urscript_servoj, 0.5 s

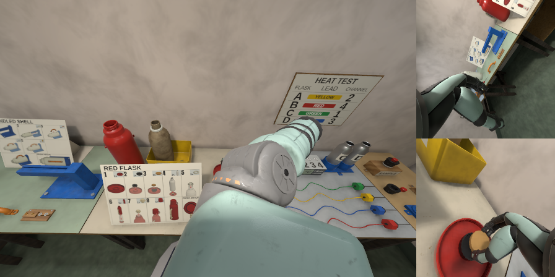R joints -49 70 -13 106 -1 -42 127, 109 -562 62, 0 0 -100, 63 -78 0, 41, tips 12 12 104, 18 65 105, 3 65 105. L joints 48 83 -39 74 125 -64 -49, 549 501 403, 35 26 -90, -60 80 0, 64, tips 13 -1 104, 18 -78 105, 3 -78 105. Torso joints 355. Base. Head -68 42. Camera 39 -77 751, 26 -68 -68, -92 -38 3
servoj([-0.8638, 1.2190, -0.2190, 1.8567, -0.0124, -0.7413, 2.2246]) # right
rq_move(126) # right
set_thumb([0.012, 0.012, 0.104]) # right
set_index([0.018, 0.065, 0.105]) # right
set_middle([0.003, 0.065, 0.105]) # right
servoj([0.8391, 1.4538, -0.6730, 1.2853, 2.1766, -1.1117, -0.8581]) # left
rq_move(53) # left
set_thumb([0.013, -0.001, 0.104]) # left
set_index([0.018, -0.078, 0.105]) # left
set_middle([0.003, -0.078, 0.105]) # left
set_torso([0.355])
set_base([0.000, 0.000, 0.0000])
set_head([-1.1818, 0.7417])

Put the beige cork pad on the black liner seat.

servoj([-0.7989, 1.1547, -0.2643, 1.7905, -0.0455, -0.7242, 2.1949]) # right
rq_move(173) # right
set_thumb([0.012, 0.016, 0.104]) # right
set_index([0.018, 0.062, 0.105]) # right
set_middle([0.003, 0.064, 0.105]) # right
set_thumb([0.012, -0.001, 0.104]) # left
set_base([0.000, 0.000, 0.0001])
set_head([-1.1800, 0.7418])
